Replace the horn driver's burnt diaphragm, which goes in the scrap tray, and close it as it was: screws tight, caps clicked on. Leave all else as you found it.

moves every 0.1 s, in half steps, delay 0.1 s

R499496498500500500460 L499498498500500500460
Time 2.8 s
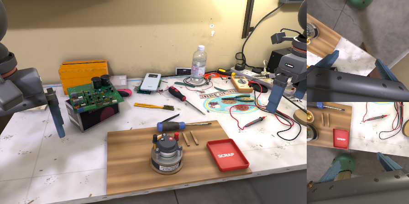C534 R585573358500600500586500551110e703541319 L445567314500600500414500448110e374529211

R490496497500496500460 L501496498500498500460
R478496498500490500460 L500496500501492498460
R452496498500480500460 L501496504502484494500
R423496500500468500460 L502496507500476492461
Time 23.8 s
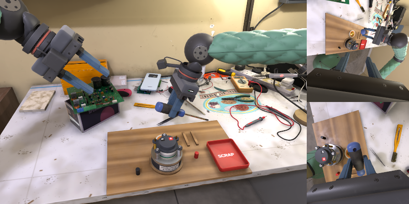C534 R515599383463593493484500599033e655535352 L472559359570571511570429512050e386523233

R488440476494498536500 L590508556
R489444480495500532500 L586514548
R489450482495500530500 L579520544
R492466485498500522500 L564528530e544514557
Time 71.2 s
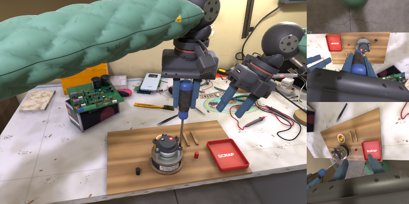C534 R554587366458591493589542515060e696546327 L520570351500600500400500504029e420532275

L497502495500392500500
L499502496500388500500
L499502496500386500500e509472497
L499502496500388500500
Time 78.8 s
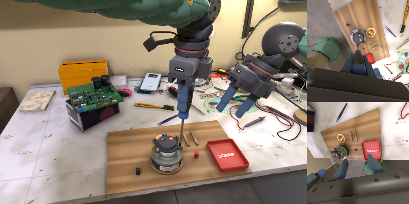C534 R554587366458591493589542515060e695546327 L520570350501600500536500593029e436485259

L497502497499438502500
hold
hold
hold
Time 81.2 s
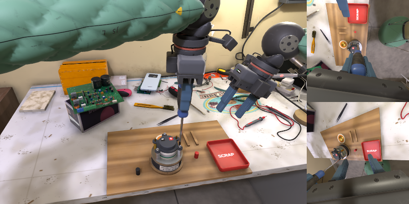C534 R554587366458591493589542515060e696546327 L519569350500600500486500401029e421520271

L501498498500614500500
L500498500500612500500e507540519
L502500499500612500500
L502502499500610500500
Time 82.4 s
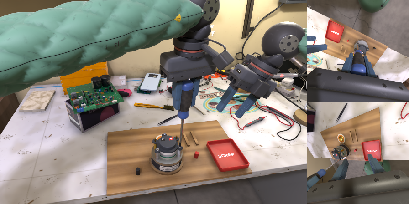C534 R554587366458591493589542515060e696546327 L520570351500600500411500454029e420530274

L499502496500386500500
L499502496499386502500e511472497
L501502496500386500500
L501502496500386500500
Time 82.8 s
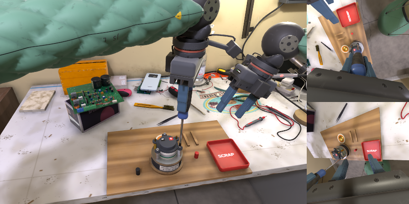C534 R554587366458591493589542515060e696545327 L520570350500600500476500403029e421522272

L501502496500386500500e514466494
L501502496500388500500
L501502496502384501500
L501502496502384501500
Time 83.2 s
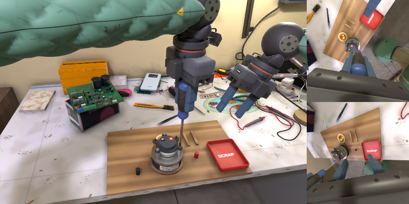C534 R554587366458591493589542515060e696546327 L520570350500600500556499417029e422514269

L501502498500386500500e522462496
L500502500500386500500
L500502500500386500500
L499502498501388502500e529458492
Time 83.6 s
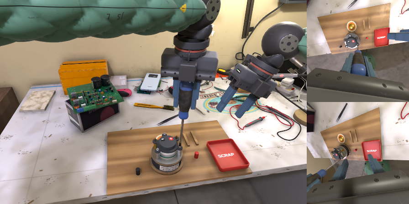C534 R554587366458591493589542515060e695546327 L520570350500600499599499489029e426504266

L499502498501382502500
L499502498501380502500
L497502497501380502500e540450491
L497502497501380502500
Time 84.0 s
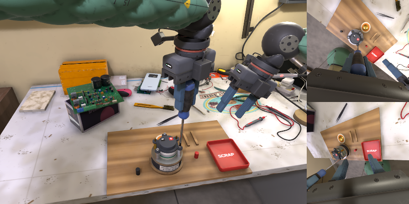C534 R554587366458591493589542515060e695546327 L520570350500600500573500568029e431493263

L497502497499380502500e552446488
L497502497499396502500
L497502497499440502500
L497502497499480502500
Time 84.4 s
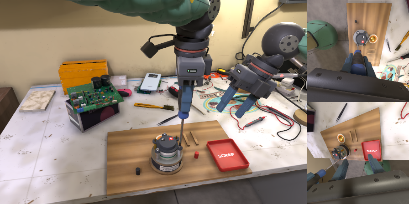C534 R554587366458591493589542515060e695546327 L520570350501600500497500600029e439481258

hold
L497502497499498502500
hold
L497500497
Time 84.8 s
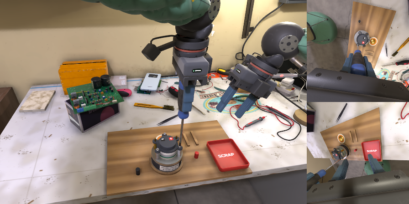C534 R554587366458591493589542515060e695546327 L520570350501600500488500599029e440480257

L497492497
L497486495499514502500
L501486496501558502500
L504492495500598500500
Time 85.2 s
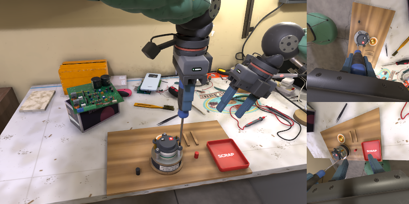C534 R554587366458591493589542515060e695546327 L520569350500600500492500600029e440480257

L502498494500614500500
L499498496500618500500
L499498496500620500500e470566531
L499498496500616500500
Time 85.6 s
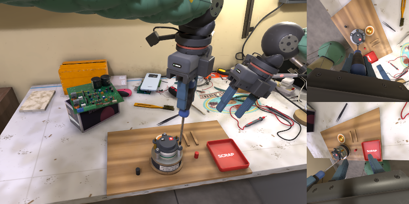C534 R554587366458591493589542515060e695546327 L520568350500600500567500574029e432491262

L497498495500616500500
L497496495500612500500e482556524
L497496497501612498500
L499498498500610500500
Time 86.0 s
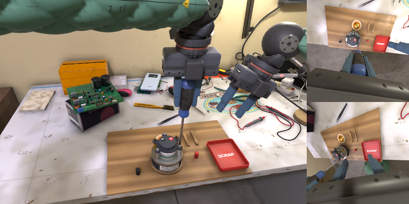C534 R554587366458591493589542515060e696546327 L520569350499600500600501495029e426503265

L497500497498614499500e493554525
L499498498498612499500
L498496499500610500500
L498498499500612500500
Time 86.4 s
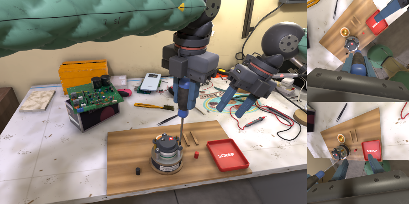C534 R554587366458591493589542515060e696546327 L520569350500600500563500422029e422513269

L498498499500612500500e500546521
L499498498500610500500
L499496498500612500500
L500498500500612500500e503542518
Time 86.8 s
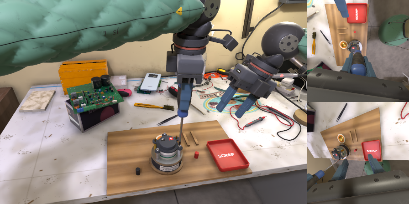C534 R554587366458591493589542515060e696546327 L519569350500600500483500401029e421521272

L500498500500612500500
L502498499500614500500
L501500498500614500500
L501502498500612500500e508536517
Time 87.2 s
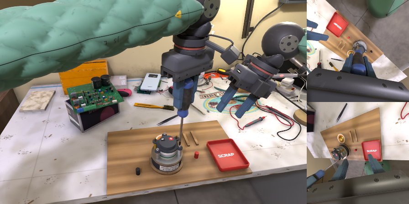C534 R554587366458591493589542515060e696546327 L519569351500600500414500448029e420529274

L501504498500592500500
L501504498500546500500
L499504498500492500500
L499504498500438500500
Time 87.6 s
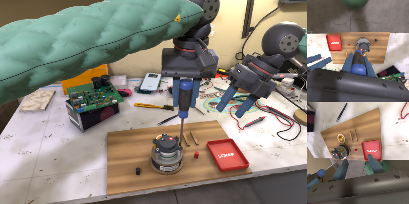C534 R554587366458591493589542515060e696546327 L520570351500600500400500508029e420535276

L497504495500404500500
L497502495501392502500e504476495
L499502496499390502500
L499502496499386502500
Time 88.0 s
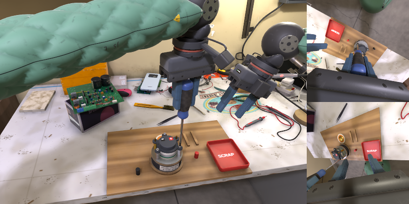C534 R554587366458591493589542515060e696546327 L520570350500600500413500451029e420531274

L499502496500386500500e507472496
L500502494500386500500
L500502494500386500500
L501502496500388500500
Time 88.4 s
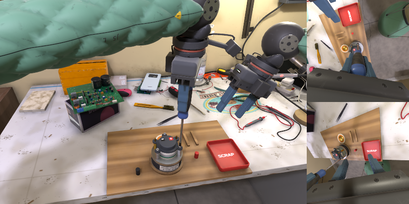C534 R554587366458591493589542515060e696546327 L520570350500600500480500402029e420523272

L501502496500382500500e514466496
L501502496500384500500
L501502498500388500500
L501502498500386500500e520464496
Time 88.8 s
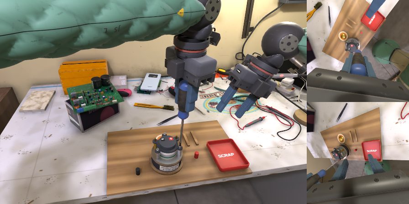C534 R554587366458591493589542515060e696545327 L520570350500600500560500420029e422515270

L501502498500386500500
L501502498502386501500
L501502498502384501500e525460493
L498502499502388501500
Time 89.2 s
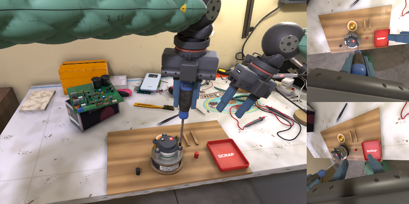C534 R554587366458591493589542515060e696546327 L520570350500600499600500493029e425505267

L498502499502384501500
L498502499502384501500e532454491
L499502498501382502500
L497502497501380502500
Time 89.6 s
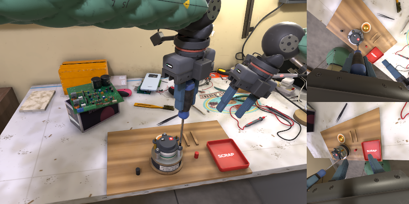C534 R554587366458591493589542515060e695546327 L520570350501600500572500570029e430495263

L497502497499380502500
L496502499499398502500e544456492
L497502497499442502500
hold
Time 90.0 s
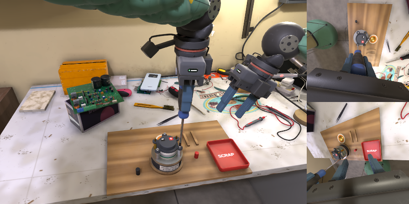C534 R554587366458591493589542515060e695546327 L520570350501600500496500600029e437483259

hold
L497494497
L497486497499506502500
L499486496501548502500
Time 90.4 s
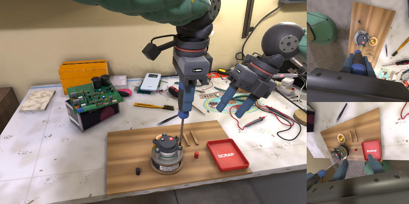C534 R554587366458591493589542515060e695545327 L520570350501600500488500599029e438482258

L504490495502594501500
L502496494500612500500
L499498496500616500500
L499498496500620500500e474564530
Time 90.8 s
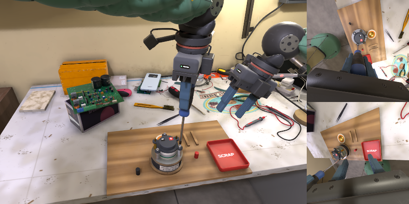C534 R554587366458591493589542515060e695545327 L520568350500600500544500590029e433489261

L499498496500618500500
L499496496500614500500
L497498495500614500500
L497498497500610500500e487554523
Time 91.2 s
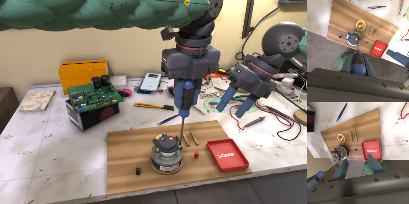C534 R554587366458591493589542515060e696546327 L520568350500600500598500521029e426501265

L497498497500612500500
L499496498500614500500
L499498498498610499500e496550522
L496498499500610500500
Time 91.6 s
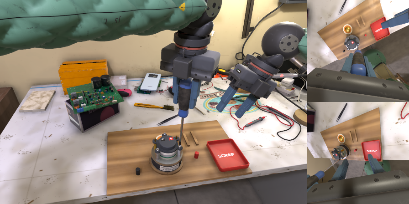C534 R554587366458591493589542515060e696546327 L520568350500600500580500440029e422512268

L499496498500610500500
L499496498500612500500
L498498499500612500500e504544522
L498498499500612500500
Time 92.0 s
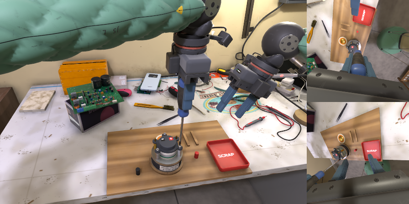C534 R554587366458591493589542515060e696546327 L519568350500600500508500400029e421521271

L501498498500614500500
L501498498500610500500e507538519
L500498500500612500500
L502500499500610500500
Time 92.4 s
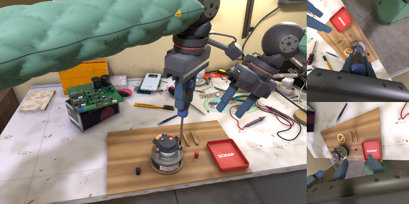C534 R554587366458591493589542515060e696546327 L519569350500600500430500429029e420528274

L502504499500608500500
L501504498500598500500e507530512
L499504496500556500500
L499504496502510501500
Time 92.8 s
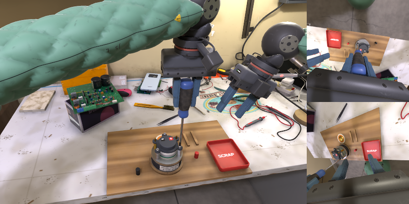C534 R554587366458591493589542515060e696546327 L520570351500600500400500500029e420535276

L499504498500454500500
L497504497500412500500
L497502497500392500500
L499502496499392502500e507476498
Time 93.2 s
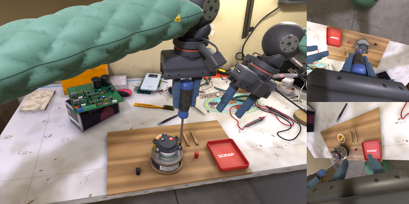C534 R554587366458591493589542515060e696546327 L520570351500600500403500474029e420534275

L499502496499392502500
L500502494500388500500
L499502496500390500500
L499502496500386500500e509472497
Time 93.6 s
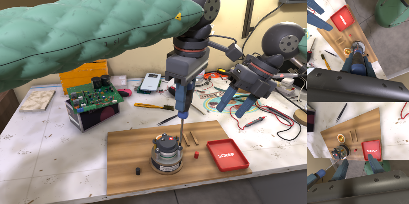C534 R554587366458591493589542515060e696546327 L520570350500600500452500412029e420527273

L501502496500386500500
L501502496500386500500
L501502496500384500500e514468496
L501502496500386500500
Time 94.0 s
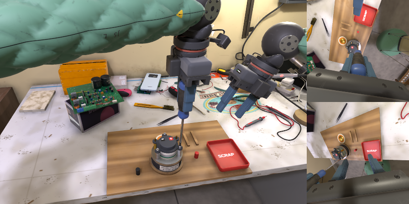C534 R554587366458591493589542515060e696546327 L520570350500600500534500406029e421520271

L501502498500386500500
L501502498500386500500e518464495
L501502498500386500500
L499502498502384501500
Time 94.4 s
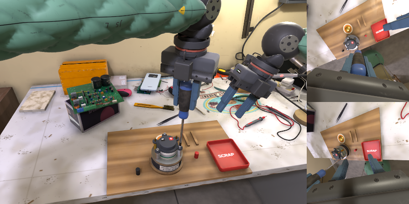C534 R554587366458591493589542515060e696546327 L520570350500600499593500463029e423511268

L499502498502386501500
L498502499500386500500e527458493
L498502499500384500500
L499502498501382502500
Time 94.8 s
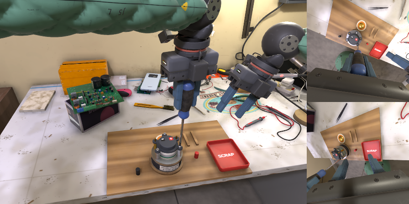C534 R554587366458591493589542515060e695546327 L520570350501600499589500546029e427500265

L499502498501382502500
L497502497499382502500
L497502497500386500500e543452490
L497502497501426502500
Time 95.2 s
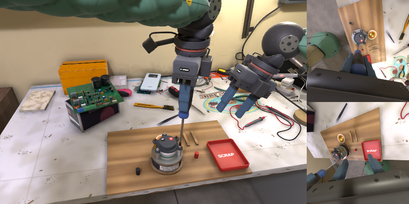C534 R554587366458591493589542515060e695545327 L520570350500600500521500598029e433489261

L497502497501470502500
L496502499500492500500
hold
hold
